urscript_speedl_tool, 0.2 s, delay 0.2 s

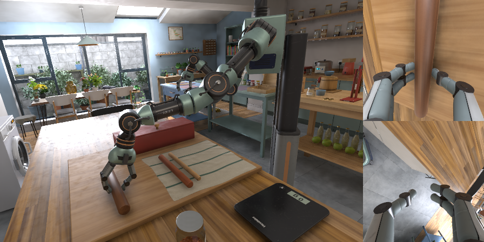R -11 255 1484, -41 90 11, -88 -43 22, 28, tips 0 -23 145, 12 22 146, -12 22 146. L -249 417 589, -29 94 -16, 82 33 46, 30, tips 0 23 145, 12 -24 146, -12 -24 146. Base. Camera 463, -2 31 95, 100 6 0

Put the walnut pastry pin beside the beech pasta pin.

speedl(in_tool([0.000, 0.000, 0.000, 0.00, 0.00, 0.00]), a=5) # right
rq_move(199) # right
set_thumb([0.000, 0.000, 0.000]) # right
set_index([0.000, 0.000, 0.000]) # right
set_middle([0.000, 0.000, 0.000]) # right
speedl(in_tool([0.001, -0.005, -0.037, 0.00, 0.00, 0.00]), a=5) # left
rq_move(224) # left
set_thumb([0.000, 0.000, 0.000]) # left
set_index([0.000, 0.000, 0.000]) # left
set_middle([0.000, 0.000, 0.000]) # left
set_base([0.000, 0.000, 0.00])
